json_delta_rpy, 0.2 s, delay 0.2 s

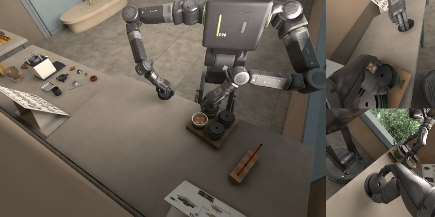R 263 -326 67, 0 0 -100, 0 100 0, 67, tips 15 6 124, 24 87 125, 6 89 125, -10 40 60, -21 40 54. L 345 -38 112, 0 0 -100, -50 86 0, 67, tips 15 -6 125, 24 -86 126, 6 -90 126, -10 -43 56, -22 -41 51. Base. Camera 967 -59 847, -58 -24 -78, -28 96 -9

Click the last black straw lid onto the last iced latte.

{"right": {"position": {"x": -0.6, "y": -0.3, "z": 2.6}, "grip": 0.54, "ring": {"ring_x": 0.1, "ring_y": 0.5, "ring_z": -1.0}, "little": {"little_x": -0.4, "little_y": 1.1, "little_z": -1.2}}, "left": {"position": {"x": -0.8, "y": 0.3, "z": -6.9}, "grip": 0.54}}
